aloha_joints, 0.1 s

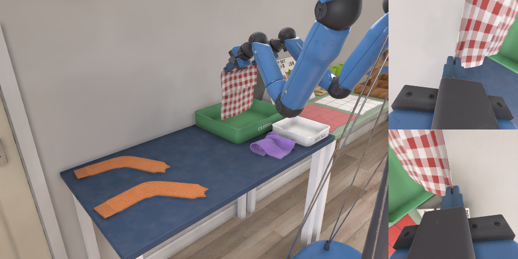R joints -11 19 116 -8 -84 -82, 650 -140 1153, 77 0 -63, 63 0 77, 2. L joints -22 22 111 -17 -84 -74, 650 57 1154, 77 0 -63, -63 0 -77, 3. Torso joints 765. Base. Camera -346 1041 1477, 72 -56 -41, -63 -78 -4
[-0.381, 0.383, 1.934, -0.298, -1.474, -1.288, 0.03, -0.189, 0.332, 2.017, -0.145, -1.474, -1.439, 0.03, 0.765, 0.000, 0.000, 0.000]

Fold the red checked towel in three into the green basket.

[-0.415, 0.393, 1.904, -0.323, -1.470, -1.261, 0.06, -0.147, 0.324, 2.019, -0.109, -1.471, -1.467, 0.00, 0.765, 0.000, 0.000, 0.000]
